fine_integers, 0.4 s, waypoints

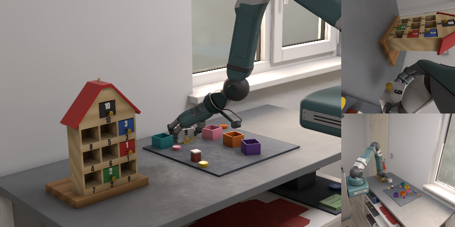R 545 229 122, 64 -24 -73, 35 94 0, 47, tips 16 16 124, 21 78 125, 4 78 125. Base. Camera -755 1270 638, 77 -58 -26, -61 -79 -3
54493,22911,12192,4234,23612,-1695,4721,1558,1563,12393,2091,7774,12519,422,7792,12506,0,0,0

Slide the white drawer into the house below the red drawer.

47324,36840,10509,849,23904,-381,3229,1593,2844,12250,2074,6932,12425,430,7272,12407,-5,1,2
